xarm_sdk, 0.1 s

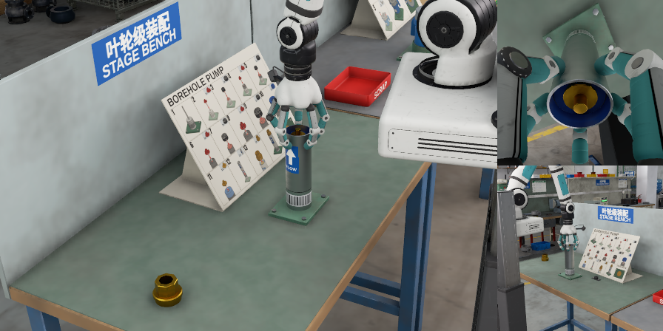R 386 -97 190, 1 0 -100, -100 8 -1, 57, tips 0 -37 146, 35 -12 147, 21 29 147, -21 29 147, -35 -12 146. Base. Camera 14 1334 951, 28 -82 -49, -95 -30 -5
arm.set_servo_cartesian([386.4, -97.1, 190.1, -179.7, 0.0, -94.6])
arm.set_gripper_position(306)
arm.move_thumb(0.0, -37.3, 146.4)
arm.move_index(35.0, -11.8, 146.7)
arm.move_middle(21.1, 29.4, 146.9)
arm.move_ring(-21.2, 29.0, 146.7)
arm.move_little(-34.7, -11.6, 146.5)
base.move(0.0, 0.0, 0.0)

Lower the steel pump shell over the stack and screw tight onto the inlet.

arm.set_servo_cartesian([387.0, -97.5, 191.8, -179.6, -0.1, -94.5])
arm.set_gripper_position(303)
arm.move_thumb(0.0, -37.3, 145.4)
arm.move_index(34.7, -11.2, 146.2)
arm.move_middle(20.3, 29.3, 146.3)
arm.move_ring(-20.3, 28.8, 146.2)
arm.move_little(-34.2, -11.1, 145.9)
base.move(0.0, -0.2, 0.0)
